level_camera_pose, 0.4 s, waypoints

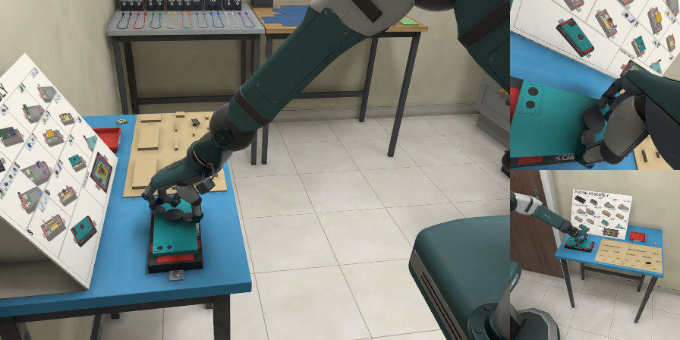R -137 511 648, 0 100 0, -93 0 37, 25, tips 16 19 106, 16 75 108, 6 43 73. Base. Camera 542, 1 53 85, 100 -3 0
R466628412500600500407500537025t500500500i500500500m500500500 B500500500

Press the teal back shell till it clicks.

R466625412500600500407500537019t501504500i501495500m500500501
